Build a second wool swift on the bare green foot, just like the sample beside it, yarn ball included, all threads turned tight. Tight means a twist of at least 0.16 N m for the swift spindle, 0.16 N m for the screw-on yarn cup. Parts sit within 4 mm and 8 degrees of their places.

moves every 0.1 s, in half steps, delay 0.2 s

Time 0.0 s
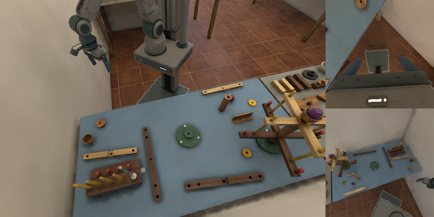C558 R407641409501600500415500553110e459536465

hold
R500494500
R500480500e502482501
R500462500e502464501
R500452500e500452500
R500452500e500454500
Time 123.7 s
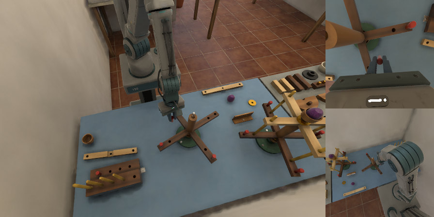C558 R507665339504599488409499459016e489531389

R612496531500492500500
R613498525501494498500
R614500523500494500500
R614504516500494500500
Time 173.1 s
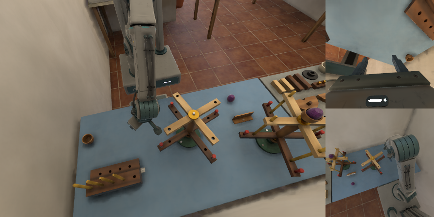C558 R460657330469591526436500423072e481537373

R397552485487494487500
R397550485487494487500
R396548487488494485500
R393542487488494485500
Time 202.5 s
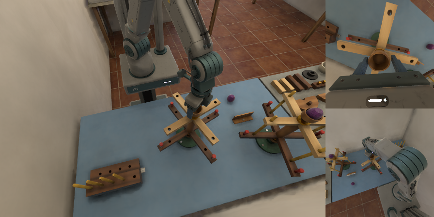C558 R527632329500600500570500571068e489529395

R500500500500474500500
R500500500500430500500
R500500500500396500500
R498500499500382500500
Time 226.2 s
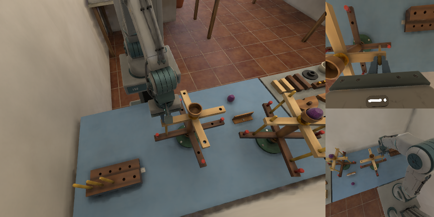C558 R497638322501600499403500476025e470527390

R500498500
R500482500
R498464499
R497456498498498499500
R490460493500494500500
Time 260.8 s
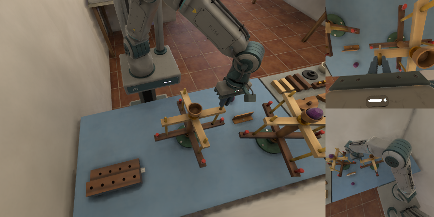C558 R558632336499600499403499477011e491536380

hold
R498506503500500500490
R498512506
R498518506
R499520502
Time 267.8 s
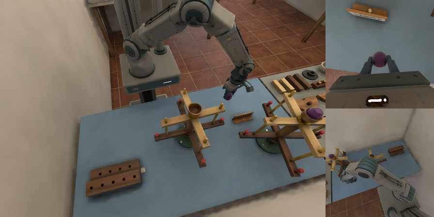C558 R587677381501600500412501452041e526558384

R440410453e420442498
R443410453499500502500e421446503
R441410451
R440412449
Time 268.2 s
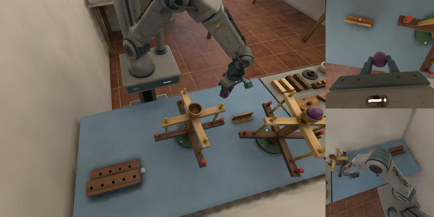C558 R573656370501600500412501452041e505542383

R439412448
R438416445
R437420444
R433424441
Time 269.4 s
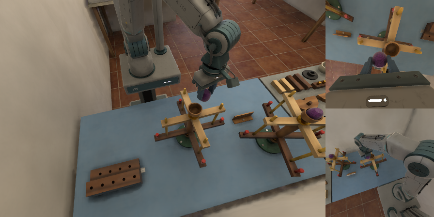C558 R532616334501600500412501452041e473526393

R476524479
R488520490
hold
hold
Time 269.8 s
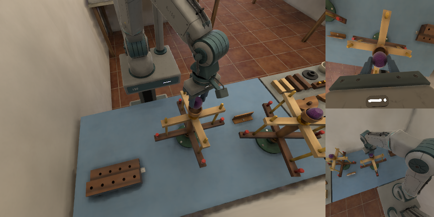C558 R527619329501600500412501452041e472526390

hold
hold
R500518500
R502534501
R502540501
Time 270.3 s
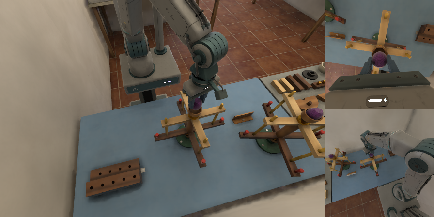C558 R527620329501600500412501452041e472527390

R500530500
R500518500
hold
hold
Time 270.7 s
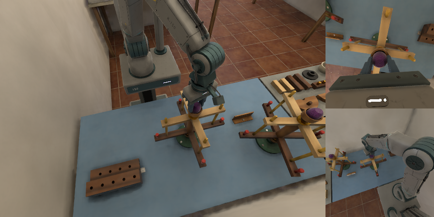C558 R527627329501600500412501452041e473528387

hold
R500498500498500499515
hold
R500500500500500500500
hold
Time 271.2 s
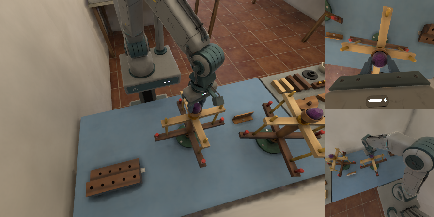C558 R527627329501600499412501452056e473528388

R500490500
R500472500
R494450508
R484432521
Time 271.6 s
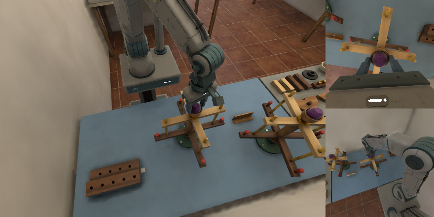C558 R527626329501600499412501452056e473527389

R472426539
R459434559
R455452561
R464466551
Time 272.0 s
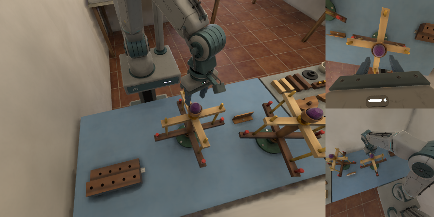C558 R523613334501600499412501452056e469523401

R477480531
hold
R496498502
hold
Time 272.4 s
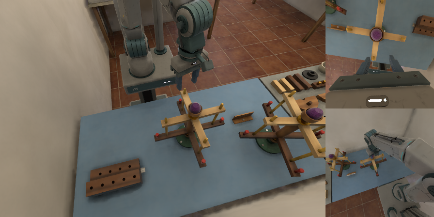C558 R517606343501600499412501452056e466521412

hold
hold
hold
hold
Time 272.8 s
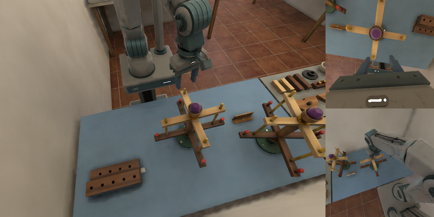C558 R517606343501600499412501452056e466521412

hold
hold
hold
hold
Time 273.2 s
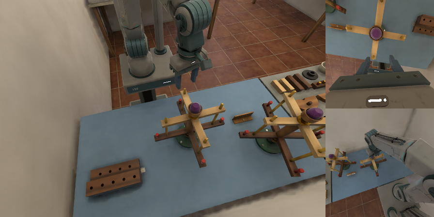C558 R517606343501600499412501452056e466521412

hold
hold
hold
hold
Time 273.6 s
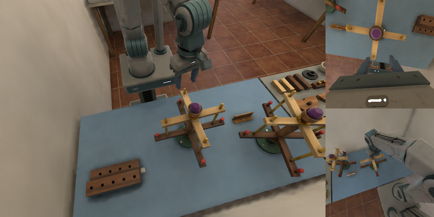C558 R517606343501600499412501452056e466521412

done
